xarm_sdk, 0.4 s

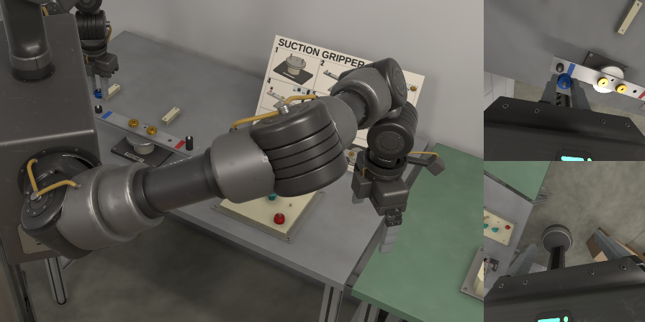R 573 -268 419, 0 0 -100, 0 -100 0, 110. L 177 580 152, 0 0 -100, 78 -62 0, 26. Base. Camera 104 -1017 1311, 22 71 -67, 96 -26 3
right.set_servo_cartesian([572.9, -267.6, 418.5, -180.0, 0.0, 0.0])
right.set_gripper_position(850)
left.set_servo_cartesian([177.3, 580.2, 152.1, -180.0, 0.2, 51.5])
left.set_gripper_position(202)
base.move(0.0, 0.0, 0.0)

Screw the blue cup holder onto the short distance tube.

right.set_servo_cartesian([573.4, -267.5, 418.1, -180.0, 0.0, 0.0])
left.set_servo_cartesian([169.7, 589.5, 128.6, -179.8, 0.0, 56.4])
left.set_gripper_position(0)
base.move(0.1, 0.0, 0.0)
